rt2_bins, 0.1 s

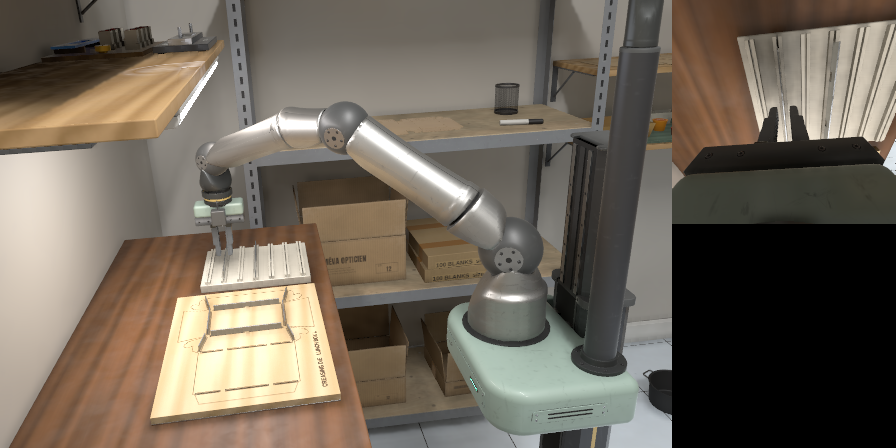R 598 -354 960, 0 0 -100, -100 0 0, 16. Base. Camera 456 963 1515, -9 -93 -36, -99 12 -5

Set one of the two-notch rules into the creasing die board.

0 128 128 125 128 128 128 218 128 128 128
